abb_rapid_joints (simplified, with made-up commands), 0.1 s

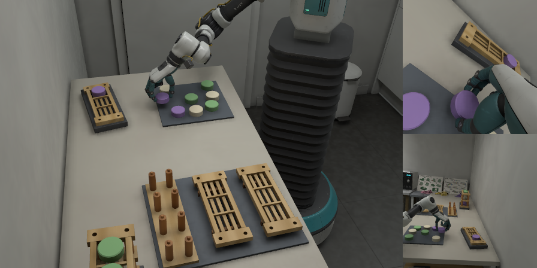R joints -5 47 111 13 -85 68, 400 -496 51, 0 0 -100, 58 -81 0, 45, tips 15 13 124, 24 73 125, 6 73 125, -9 40 59, -21 40 53. Torso joints 401. Base. Camera 1633 64 912, -75 -24 -61, -31 95 1
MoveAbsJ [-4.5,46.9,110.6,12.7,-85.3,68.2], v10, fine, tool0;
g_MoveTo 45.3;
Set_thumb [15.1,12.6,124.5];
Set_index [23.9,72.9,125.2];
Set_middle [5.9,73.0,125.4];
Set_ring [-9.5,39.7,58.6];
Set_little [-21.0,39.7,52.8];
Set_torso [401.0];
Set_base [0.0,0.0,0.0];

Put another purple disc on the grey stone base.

MoveAbsJ [3.8,48.2,100.4,17.5,-80.2,58.2], v500, fine, tool0;
g_MoveTo 30.3;
Set_thumb [16.0,30.1,122.3];
Set_index [22.9,63.9,123.3];
Set_middle [6.4,64.0,122.3];
Set_ring [-9.5,40.7,56.8];
Set_little [-21.0,40.6,52.0];
Set_base [-0.1,-0.1,0.0];
